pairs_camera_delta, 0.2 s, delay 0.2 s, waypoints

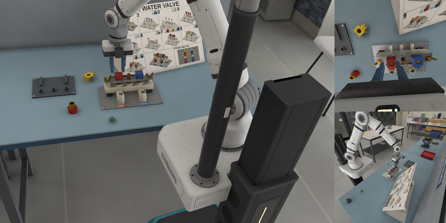R -197 -170 1361, -9 75 65, 96 -11 26, 32. Base. Camera 893, 9 -75 -65

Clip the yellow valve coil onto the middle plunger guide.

position x=-113 y=-25 z=+66 rotation rx=+1.6 ry=-15.3 rz=-13.4 grip=+20 | base forward=-1 left=+0 turn_left=+0.0
